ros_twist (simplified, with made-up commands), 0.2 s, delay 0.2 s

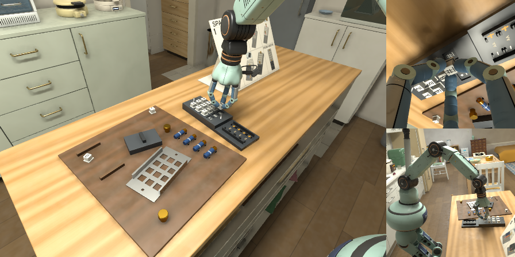R 509 -236 67, 6 0 -100, -38 92 -2, 14, tips 0 -16 147, 12 7 146, -13 8 147. Base. Camera 148 299 467, 52 -57 -63, -72 -70 4

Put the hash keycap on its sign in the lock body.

twist: {linear: {x: 0.000, y: 0.000, z: 0.000}, angular: {x: 0.00, y: 0.00, z: 0.00}}
gripper: {position: 0.000}
thumb: {thumb_x: 0.000, thumb_y: 0.000, thumb_z: 0.000}
index: {index_x: 0.000, index_y: 0.000, index_z: 0.000}
middle: {middle_x: 0.000, middle_y: 0.000, middle_z: 0.000}
cmd_vel: {linear: {x: 0.000, y: 0.000}, angular: {z: 0.00}}
